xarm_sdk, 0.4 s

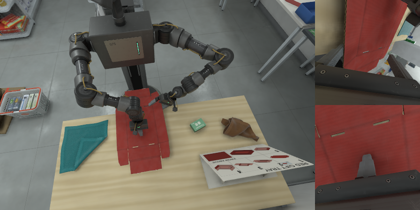R 574 11 17, 32 0 -95, 0 -100 0, 0. L 412 143 70, -1 -70 -71, 0 -71 70, 110. Base. Camera 874 97 995, -45 5 -89, 16 99 -2
right.set_servo_cartesian([574.3, 11.2, 17.3, -179.9, -18.7, -0.1])
right.set_gripper_position(0)
left.set_servo_cartesian([412.3, 143.4, 70.0, 135.2, 0.4, -0.1])
left.set_gripper_position(850)
base.move(0.0, 0.0, 0.0)

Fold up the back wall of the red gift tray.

right.set_servo_cartesian([573.1, 11.6, 7.2, -179.8, -18.1, 0.0])
left.set_servo_cartesian([439.2, 136.8, 78.4, 135.1, 0.0, 0.0])
left.set_gripper_position(848)
